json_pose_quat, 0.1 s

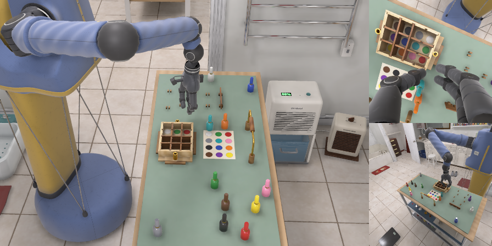R 658 -61 129, -7 -3 -100, -57 82 1, 19, tips 0 -22 176, 15 20 178, -15 20 178. Base. Camera 1114 -1448 1309, -24 71 -66, 95 32 0
{"arm": {"position": [0.658, -0.061, 0.129], "rotation": [0.036, 0.300, -0.953, 0.006], "gripper": 0.019, "thumb": [0.000, -0.022, 0.176], "index": [0.015, 0.020, 0.178], "middle": [-0.015, 0.020, 0.178]}, "base": [0.000, 0.000, 0.000]}

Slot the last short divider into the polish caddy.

{"arm": {"position": [0.668, -0.032, 0.127], "rotation": [0.032, 0.378, -0.925, 0.004], "index": [0.015, 0.021, 0.178]}}
